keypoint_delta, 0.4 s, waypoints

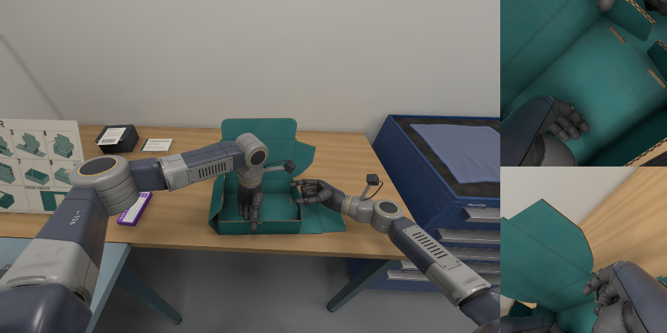R 142 502 399, -100 8 -4, -2 26 97, 46, tips 15 4 124, 16 87 126, 7 43 74, -10 40 67, -21 39 59. L 13 552 331, -3 75 -67, -2 -67 -75, 65, tips 13 4 125, 21 -76 125, 4 -75 123, -12 -80 122, -28 -82 109. Base. Camera 587, 0 70 71, 100 0 0

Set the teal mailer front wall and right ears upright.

R500517492501507492498490504t500500500i496504499m500500500l500500500 L499509501501506508500488485t502483502i500498500m500496501r500500500 B500500500
